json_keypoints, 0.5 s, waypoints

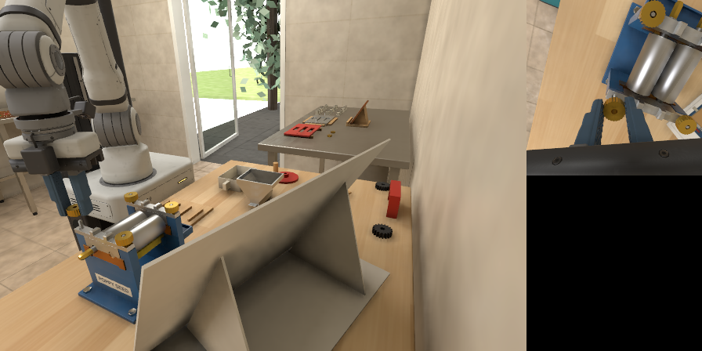R 333 -320 1023, 0 0 -100, 90 43 0, 24. Base. Camera 786 -554 1245, -39 83 -39, 91 41 -2
{"arm": {"points": [333.4, -320.8, 1143.2, 313.8, -329.9, 1023.2, 353.1, -311.0, 1023.3]}, "base": [0.0, 0.0, 0.000]}

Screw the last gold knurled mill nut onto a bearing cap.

{"arm": {"points": [333.4, -320.2, 1128.2, 324.8, -324.2, 1008.1, 343.1, -315.4, 1008.2]}}
